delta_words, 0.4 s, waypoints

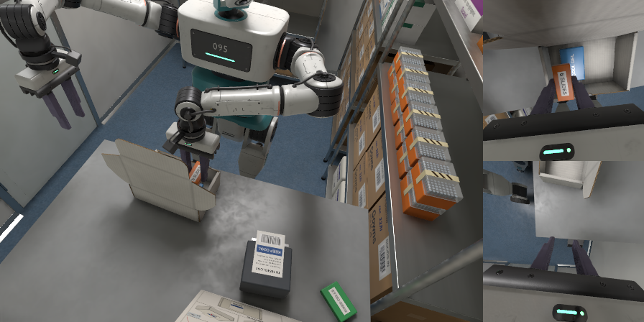R -420 549 581, 0 100 0, -34 0 -94, 43. L -84 672 504, 1 100 0, -94 1 34, 39. Base. Camera 786, 6 77 64, 100 -7 0

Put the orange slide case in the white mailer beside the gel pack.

R tipaway 0 L left 116 down 3 away 23 cw 1 close 7 B500500500
